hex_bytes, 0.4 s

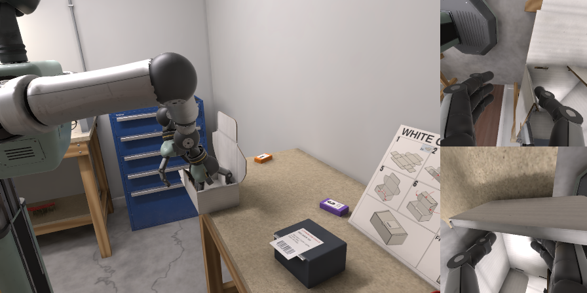R -40 472 902, 34 92 22, -89 38 -23, 61, tips 0 -40 145, 23 36 145, 0 39 147, -23 38 147. L -184 458 994, 12 94 -31, 95 -1 32, 71, tips 0 46 145, 23 -42 147, 0 -43 146, -23 -43 147. Base. Camera 1367, -2 33 95, 100 7 0

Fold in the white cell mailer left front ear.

7FA8027FE80080080080180080280C800800800800800800800800800BA78036987D270F72A70B800800800800800800800800800800800800800800800
